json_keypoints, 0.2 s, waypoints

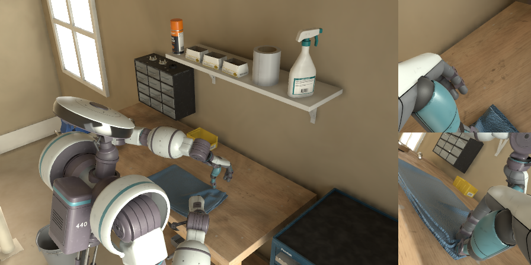R 484 32 33, 34 34 -88, 62 62 48, 0, tips 21 47 155, 30 67 156, 6 65 155. L 697 87 73, -2 0 -100, -100 3 2, 66, tips 22 -15 153, 30 -101 154, 6 -101 155. Camera -391 -1008 1255, 57 65 -50, 74 -67 -3
{"right": {"points": [443.6, -8.9, 138.1, 478.3, 25.3, 28.0, 490.6, 37.8, 37.6], "thumb": [21.4, 46.6, 154.7], "index": [30.0, 66.5, 155.9], "middle": [5.6, 65.0, 154.6]}, "left": {"points": [699.7, 86.9, 192.5, 654.1, 88.3, 73.5, 739.6, 85.9, 71.5], "thumb": [22.0, -14.8, 152.9], "index": [29.9, -100.7, 154.3], "middle": [5.6, -100.7, 154.5]}}

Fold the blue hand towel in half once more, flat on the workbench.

{"right": {"points": [428.3, -24.0, 125.0, 477.7, 24.4, 26.4, 488.5, 35.3, 39.2], "thumb": [22.4, 64.6, 149.0], "index": [29.1, 52.7, 150.8], "middle": [6.0, 61.5, 153.1]}, "left": {"points": [667.9, 142.6, 202.5, 625.2, 154.1, 83.2, 706.4, 129.6, 81.9], "thumb": [21.9, -15.1, 152.9], "index": [30.1, -101.4, 155.0], "middle": [5.7, -100.7, 154.9]}}
